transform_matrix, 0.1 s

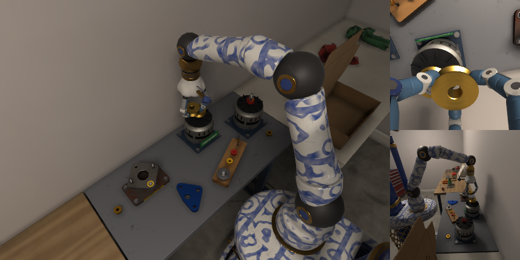R 554 -50 209, 1 0 -100, 72 69 0, 44, tips 0 -31 145, 26 15 146, -26 15 146. Base. Camera 106 391 836, 45 -46 -77, -73 -69 -2
matrix: -0.694 0.720 0.006 0.554 0.720 0.694 -0.003 -0.050 -0.006 0.003 -1.000 0.209; gripper: 0.044; thumb: 0.000 -0.031 0.145; index: 0.026 0.015 0.146; middle: -0.026 0.015 0.146
base: 0.000 0.000 0.000

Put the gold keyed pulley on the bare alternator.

matrix: -0.792 0.611 0.001 0.531 0.611 0.792 -0.008 -0.109 -0.006 -0.006 -1.000 0.225; gripper: 0.029; thumb: 0.000 -0.017 0.141; index: 0.007 0.004 0.138; middle: -0.008 0.004 0.138
